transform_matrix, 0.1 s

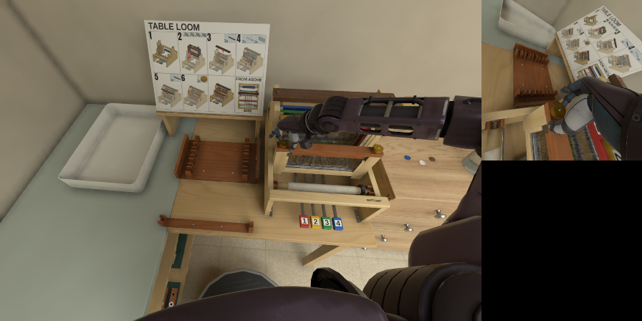R 493 -214 995, 0 1 -100, 84 54 1, 47, tips 12 12 104, 20 86 105, 5 57 105, -8 34 55, -18 33 50. Base. Head -10 56. Camera 121 -15 1489, 55 -9 -83, -17 -99 0
matrix: -0.542 0.840 0.003 0.493 0.840 0.542 0.005 -0.214 0.002 0.006 -1.000 0.995; gripper: 0.047; thumb: 0.012 0.012 0.104; index: 0.020 0.086 0.105; middle: 0.005 0.057 0.105; ring: -0.008 0.034 0.055; little: -0.018 0.033 0.050
base: 0.000 0.000 0.000
head: -0.172 0.975

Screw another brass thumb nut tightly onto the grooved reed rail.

matrix: -0.442 0.897 0.003 0.492 0.897 0.442 0.006 -0.213 0.004 0.005 -1.000 0.995; gripper: 0.044; thumb: 0.013 0.014 0.104; index: 0.020 0.086 0.106; middle: 0.005 0.053 0.105; little: -0.017 0.033 0.050
base: 0.000 0.000 -0.001
